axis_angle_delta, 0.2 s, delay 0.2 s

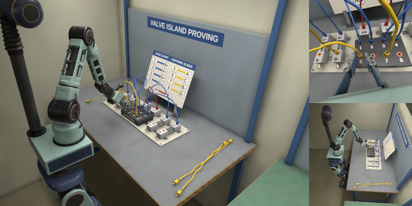R 510 252 82, 64 13 -76, 21 -98 0, 30. Base. Camera -257 -981 899, 56 67 -48, 77 -63 2

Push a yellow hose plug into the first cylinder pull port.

position: -2.7 1.0 2.9; rotation: -0.15 0.71 -0.69 7.2
